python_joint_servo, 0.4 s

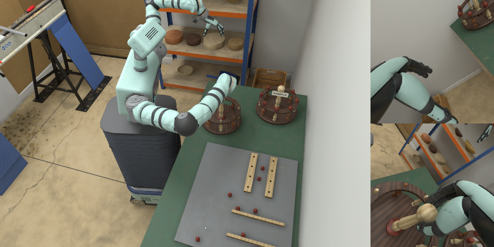R joints 109 63 -82 105 146 -65 -18, 458 -55 1047, 0 -1 -100, -6 100 -1, 31, tips 13 17 104, 20 61 106, 6 61 106. L joints 62 127 -30 123 131 -74 52, 403 370 1146, 0 0 -100, -100 0 0, 81, tips 13 10 103, 18 -89 104, 3 -90 105. Torso joints 207. Base. Camera 452 -1070 2014, -12 65 -75, 99 10 -8
right.servo_j([1.896, 1.094, -1.437, 1.825, 2.540, -1.134, -0.322])
right.gripper.move(0.031)
right.move_thumb(0.013, 0.017, 0.104)
right.move_index(0.020, 0.061, 0.106)
right.move_middle(0.006, 0.061, 0.106)
left.servo_j([1.080, 2.213, -0.524, 2.147, 2.288, -1.290, 0.906])
left.gripper.move(0.081)
left.move_thumb(0.013, 0.010, 0.103)
left.move_index(0.018, -0.089, 0.104)
left.move_middle(0.003, -0.090, 0.105)
torso.move(0.207)
base.move(0.000, 0.000, 0.000)

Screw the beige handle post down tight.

right.servo_j([2.228, 1.147, -1.783, 2.094, 1.893, -0.813, 0.773])
right.gripper.move(0.012)
right.move_thumb(0.014, 0.033, 0.101)
right.move_index(0.019, 0.052, 0.103)
right.move_middle(0.005, 0.052, 0.102)
left.servo_j([1.080, 2.212, -0.522, 2.145, 2.291, -1.292, 0.905])
